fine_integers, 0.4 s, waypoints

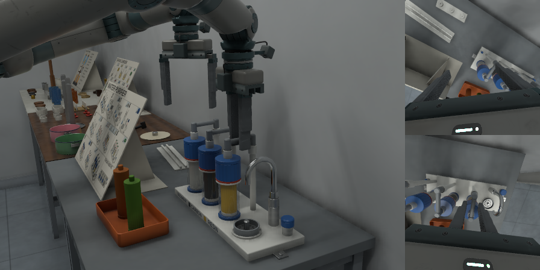R 680 14 194, 0 0 -100, 30 -95 0, 32. L 595 245 248, 0 -1 -100, 81 -59 0, 128. Base. Camera 476 -868 468, 13 95 -27, 99 -15 -4
68003,1440,19395,31031,4769,51,3157,59525,24503,24810,27958,14255,-101,12800,0,0,0

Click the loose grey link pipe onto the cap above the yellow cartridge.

67973,1307,22097,31028,4766,44,3157,59525,24496,24809,27958,14255,-102,12800,-2,-3,2
